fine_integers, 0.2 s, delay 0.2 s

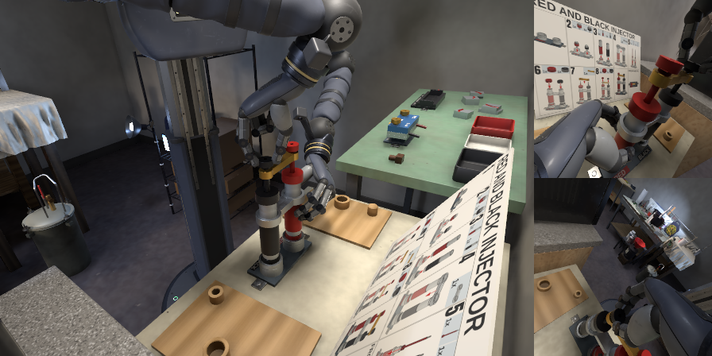R 463 -31 260, 0 0 -100, -64 -77 0, 18, tips 15 30 124, 24 63 125, 6 63 125, -10 40 59, -21 39 54. L 426 48 106, 7 -82 -57, -100 -9 0, 30, tips 15 -25 124, 24 -70 125, 5 -71 125, -10 -43 56, -22 -42 51. Base. Camera 883 -253 475, -78 41 -47, 49 87 -6
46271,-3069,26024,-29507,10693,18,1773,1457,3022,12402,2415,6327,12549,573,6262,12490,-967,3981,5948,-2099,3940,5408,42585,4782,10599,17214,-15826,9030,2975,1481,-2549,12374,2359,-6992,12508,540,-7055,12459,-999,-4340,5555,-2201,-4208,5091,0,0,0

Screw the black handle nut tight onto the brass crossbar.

46411,-3133,25524,-27233,15614,1,293,1631,4602,11903,2206,5332,12251,574,5578,12193,-964,4080,5671,-2099,4040,5208,42531,4879,10223,17247,-15822,8975,1486,1562,-6038,10981,2164,-5059,11912,518,-5348,11860,-1029,-4282,5560,-2159,-4206,5113,-1,2,1
